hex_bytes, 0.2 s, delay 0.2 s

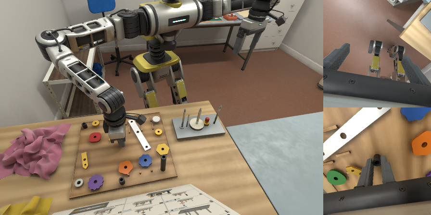R -139 535 352, 0 100 0, 16 0 -99, 17. L 371 316 692, 0 100 0, -84 0 -55, 110. Base. Camera 571, 2 71 71, 100 -2 0

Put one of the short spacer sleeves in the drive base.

9D67AC6A7800800800FFF800800800800800800000800800800
